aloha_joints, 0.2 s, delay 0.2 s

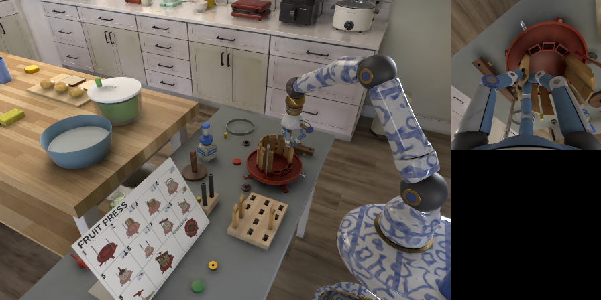R joints 31 37 2 89 -4 55 -58, 499 -260 932, -3 -2 -100, 86 51 -4, 7, tips 0 -15 147, 7 6 145, -8 6 144. Torso joints 534. Base. Camera 234 786 1703, 38 -70 -61, -88 -47 -1
[0.538, 0.638, 0.030, 1.557, -0.066, 0.963, -1.008, 0.05, 0.000, -0.015, 0.147, 0.007, 0.006, 0.145, -0.008, 0.006, 0.144, 0.534, 0.000, 0.000, 0.000]

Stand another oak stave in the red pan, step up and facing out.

[0.538, 0.639, 0.030, 1.557, -0.066, 0.962, -1.008, 0.22, 0.000, -0.025, 0.146, 0.020, 0.012, 0.146, -0.020, 0.012, 0.146, 0.534, 0.000, 0.000, 0.000]
